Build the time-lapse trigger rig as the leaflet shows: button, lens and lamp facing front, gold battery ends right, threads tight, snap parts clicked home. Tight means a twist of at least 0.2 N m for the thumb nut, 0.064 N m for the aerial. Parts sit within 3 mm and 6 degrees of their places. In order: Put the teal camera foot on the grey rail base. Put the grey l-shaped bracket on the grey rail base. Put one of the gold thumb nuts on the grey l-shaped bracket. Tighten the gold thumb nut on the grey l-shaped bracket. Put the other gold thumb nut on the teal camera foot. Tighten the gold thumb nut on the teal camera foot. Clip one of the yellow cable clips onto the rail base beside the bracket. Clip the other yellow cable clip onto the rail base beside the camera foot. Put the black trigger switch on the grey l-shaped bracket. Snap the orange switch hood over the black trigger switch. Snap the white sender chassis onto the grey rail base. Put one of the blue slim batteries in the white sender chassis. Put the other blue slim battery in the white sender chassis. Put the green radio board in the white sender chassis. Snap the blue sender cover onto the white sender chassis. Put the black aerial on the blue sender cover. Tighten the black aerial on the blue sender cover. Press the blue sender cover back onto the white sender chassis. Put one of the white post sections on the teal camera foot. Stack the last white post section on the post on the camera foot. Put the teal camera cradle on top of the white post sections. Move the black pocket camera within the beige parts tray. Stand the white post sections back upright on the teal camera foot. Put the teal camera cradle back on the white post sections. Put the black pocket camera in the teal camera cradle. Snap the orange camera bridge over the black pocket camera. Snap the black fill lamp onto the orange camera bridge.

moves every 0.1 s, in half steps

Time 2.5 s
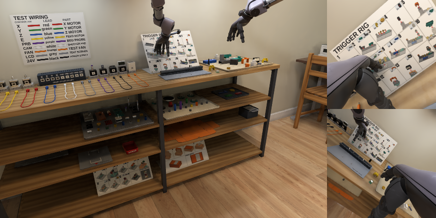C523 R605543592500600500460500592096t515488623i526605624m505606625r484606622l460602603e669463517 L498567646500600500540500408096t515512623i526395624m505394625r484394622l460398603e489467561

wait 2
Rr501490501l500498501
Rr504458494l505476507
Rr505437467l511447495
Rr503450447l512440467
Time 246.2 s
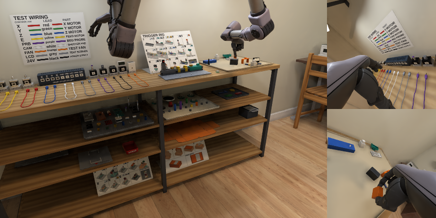C523 R624575653511599500551495586009t513529624i522563625m505543565r488541558l473539552e624525550 L413528569474597502593525473096t515512623i526395624m505394625r484394622l460398603e451532492

R428466504503538507500t508527490m500501498r500501499l500501499
R430466502503538507500
R428466504502538508500
R430468505500536507500m500501499r500501499l500501499
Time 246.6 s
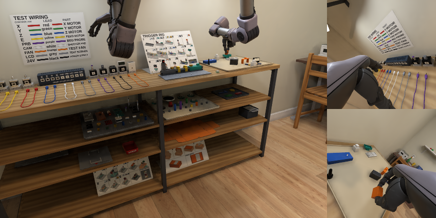C523 R609567653505600500573496568010t514529624i522563625m505544563r488542557l472539552e607530555 L413528569474597502593525473096t515512623i526395624m505394625r484394622l460398603e451532492

R433470504500536507500
R437470502500534507500
R451476502500526504500
R466484502501518503500
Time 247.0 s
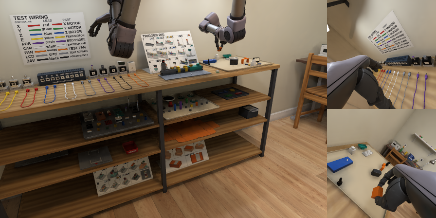C523 R597562654501600500586499550010t514529624i522563625m505545562r488543556l472540551e592530562 L413528569474597502593525473096t515512623i526395624m505394625r484394622l460398603e451532492

R483492501499510502500
hold
hold
hold
B500501500
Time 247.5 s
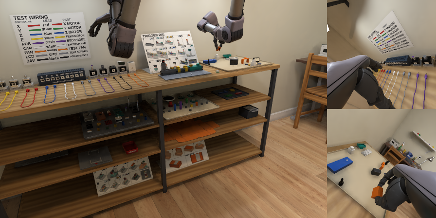C523 R596561654500600500588500548010t514529624i522563625m505545562r488543556l472540551e590530563 L413528569474597502593525473096t515512623i526395624m505394625r484394622l460398603e451532492

B500506500
B500515500
B500526500
B500537500
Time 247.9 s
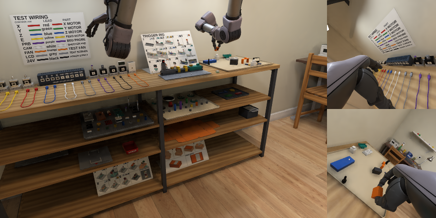C523 R591561652500600500588500548010t514529624i522563625m505545562r488543556l472540551e584530561 L408528567475597502593525473096t515512623i526395624m505394625r484394622l460398603e445532489

B500546500
B500554499
B500561499
B500566500
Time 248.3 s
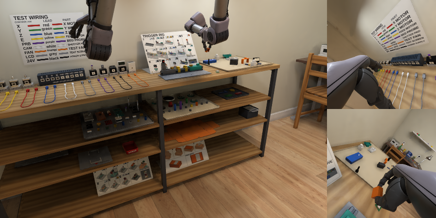C523 R571561643500600500588500548010t514529624i522563625m505545562r488543556l472540551e564530552 L388528558475597502593525472096t515512623i526395624m505394625r484394622l460398603e425532481

B500567500
B500568500
B500568499
Rt508528490 B500566500
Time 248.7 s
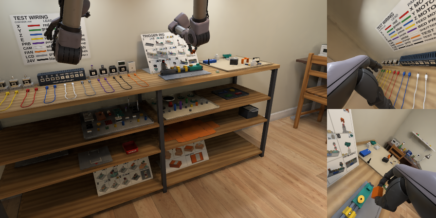C523 R544561631500600500588500548010t514529624i522563625m505545562r488543556l472540551e538530540 L361528547474597502593525472096t515512623i526395624m505394625r484394622l460398603e398532469

B500560500
B500555500
B500547499
B500538500
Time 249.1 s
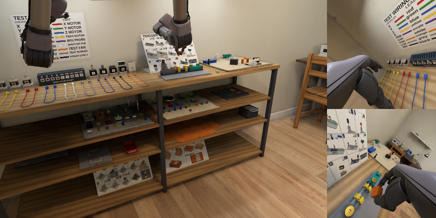C523 R522561621500600500588500548011t516528624i522563625m505545562r488543556l472540551e516530531 L339528537474597502593525472096t515512623i526395624m505394625r484394622l460398603e376532460

R502500501 B500528500
B500518500
hold
hold
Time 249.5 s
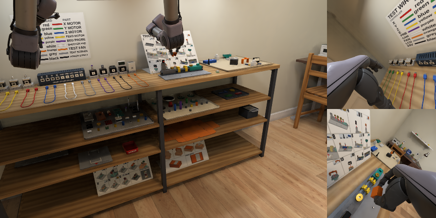C523 R514561618500600500588500548011t516528624i522563625m505545562r488543556l472540551e508530527 L331528534474597502593525472096t515512623i526395624m505394625r484394622l460398603e368532456

hold
R490500501497504501500t504528489 B500501500
R477502502494510498500
R465500503491518496500
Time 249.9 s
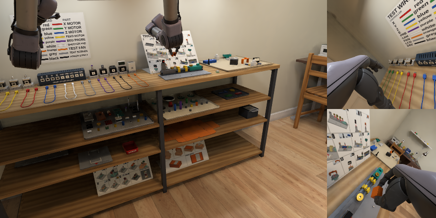C523 R512561618500600498589501545010t515529624i522563625m505545562r488543556l472540551e505529529 L331528534474597502593525472096t515512623i526395624m505394625r484394622l460398603e369532456

R456500502486524496500
R449500505484526495500
R446500506483526494500
R447500504484524492500
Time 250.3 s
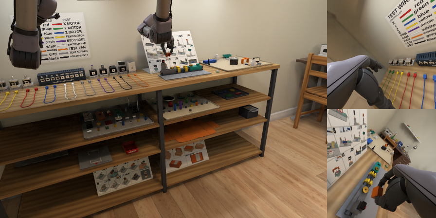C523 R502561619503599487596501528010t515529624i522563625m505545562r488543556l472540551e492523538 L331528534474597502593525472096t515512623i526395624m505394625r484394622l460398603e369532456

R455500504485522493500
R471510500491514496500
R486518500497506498500
R495516497
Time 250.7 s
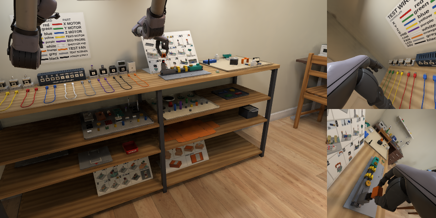C523 R495563619504598480599499517010t515529624i522563625m505545562r488543556l472540551e484517544 L331528534474597502593525472096t515512623i526395624m505394625r484394622l460398603e369532456

R498508499
hold
hold
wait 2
R502500501
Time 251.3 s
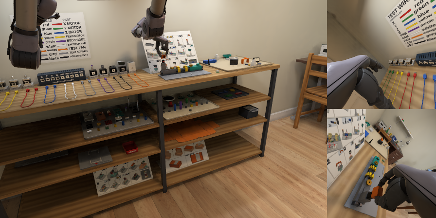C523 R495564619504598480599499517010t515529624i522563625m505545562r488543556l472540551e484517544 L331528534474597502593525472096t515512623i526395624m505394625r484394622l460398603e368532456

R501500503
hold
R500500500500502500500
hold
